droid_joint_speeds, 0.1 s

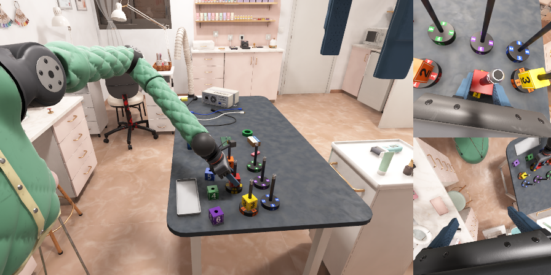R joints 115 28 -87 106 -64 98 -100, 642 19 607, 0 0 -100, 0 100 0, 110. L joints 7 87 -45 125 21 -45 -103, 570 526 48, 60 8 -80, 13 -99 0, 40. Torso joints 752. Camera 509 -239 642, -6 88 -47, 100 6 -1

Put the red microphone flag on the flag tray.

[0.00, 0.00, 0.00, 0.00, 0.00, 0.00, 0.00, 0.00, 0.08, 0.23, 0.05, 0.14, 0.26, 0.09, -0.15, 0.78, -0.001]
